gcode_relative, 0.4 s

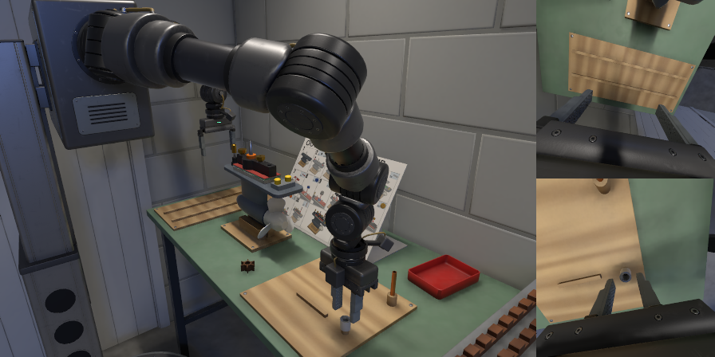R 368 -529 59, 0 0 -100, 3 -100 0, 38. L 469 250 213, 0 0 -100, -100 -4 0, 110. Base. Camera -77 -959 560, 50 80 -34, 84 -54 -3

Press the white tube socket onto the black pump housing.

T1 G91 G1 X0.9 Y-1.0 Z-3.1
